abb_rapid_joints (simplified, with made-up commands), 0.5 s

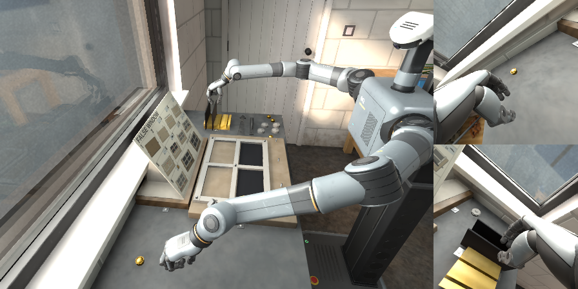R joints 66 66 -63 64 80 -51 16, 744 -439 109, 0 0 -100, 100 -1 0, 18, tips 16 29 123, 25 64 125, 6 64 124, -13 40 67. L joints 81 69 -109 70 80 -27 49, 720 474 26, 2 0 -100, -97 -26 -2, 33, tips 17 -22 123, 26 -72 125, 6 -71 125, -13 -40 67. Torso joints 664. Base. Camera 557 859 718, 11 -81 -57, -99 -13 -1
T_ROB_R: MoveAbsJ [65.5,65.9,-62.7,64.3,79.7,-50.8,15.6], v10, fine, tool0;
T_ROB_R: g_MoveTo 17.8;
T_ROB_R: Set_thumb [16.4,29.4,123.1];
T_ROB_R: Set_index [25.0,63.6,124.7];
T_ROB_R: Set_middle [5.6,63.7,124.3];
T_ROB_R: Set_ring [-13.1,40.3,67.0];
T_ROB_L: MoveAbsJ [81.0,69.4,-109.2,70.0,80.4,-27.4,48.7], v10, fine, tool0;
T_ROB_L: g_MoveTo 32.9;
T_ROB_L: Set_thumb [17.1,-22.0,123.4];
T_ROB_L: Set_index [25.8,-71.6,124.8];
T_ROB_L: Set_middle [5.6,-71.3,124.7];
T_ROB_L: Set_ring [-13.1,-40.1,66.8];
Set_torso [664.2];
Set_base [0.0,0.0,0.0];

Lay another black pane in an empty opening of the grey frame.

T_ROB_R: MoveAbsJ [63.6,63.9,-63.4,62.6,79.1,-47.8,15.1], v50, fine, tool0;
T_ROB_R: g_MoveTo 17.9;
T_ROB_R: Set_thumb [16.4,29.2,123.1];
T_ROB_R: Set_index [24.8,63.8,124.7];
T_ROB_R: Set_middle [5.6,63.8,124.3];
T_ROB_R: Set_ring [-13.1,40.3,67.1];
T_ROB_L: MoveAbsJ [80.4,68.7,-109.3,69.3,80.1,-26.8,49.1], v10, fine, tool0;
T_ROB_L: Set_thumb [17.0,-22.3,123.1];
T_ROB_L: Set_index [25.3,-71.1,125.0];
T_ROB_L: Set_middle [5.6,-72.0,124.8];
T_ROB_L: Set_ring [-12.8,-40.0,67.3];
Set_torso [670.7];
